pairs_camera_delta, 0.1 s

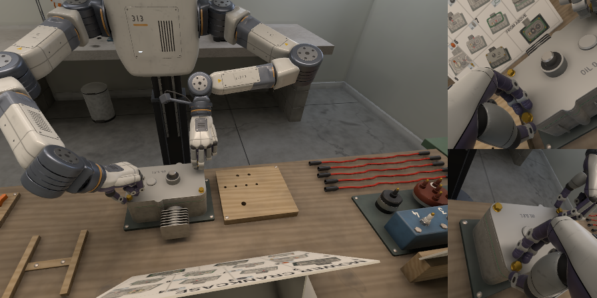R -247 119 611, 1 74 67, 55 -57 62, 17, tips 15 31 124, 24 63 126, 7 63 125, -10 40 66, -21 39 60. L -78 38 716, -3 81 59, -11 -59 80, 17, tips 15 -31 125, 24 -63 126, 6 -63 125, -10 -40 66, -21 -39 60. Base. Camera 604, 3 -77 -63

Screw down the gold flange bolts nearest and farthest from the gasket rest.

R: position x=+0 y=+0 z=+0 rotation rx=+0.6 ry=-19.4 rz=-15.0 grip=+1 thumb thumb_x=+0 thumb_y=+0 thumb_z=+0 index index_x=+0 index_y=+0 index_z=+0 middle middle_x=+0 middle_y=+0 middle_z=+0 ring ring_x=+0 ring_y=+0 ring_z=+0 little little_x=+0 little_y=+0 little_z=+0 | L: position x=-1 y=+0 z=+0 rotation rx=+1.1 ry=-19.1 rz=-16.1 grip=-1 thumb thumb_x=+0 thumb_y=+0 thumb_z=+0 index index_x=+0 index_y=+1 index_z=+0 middle middle_x=+0 middle_y=+1 middle_z=+0 ring ring_x=+0 ring_y=+0 ring_z=+0 little little_x=+0 little_y=+0 little_z=+0 | base forward=+0 left=+0 turn_left=+0.0
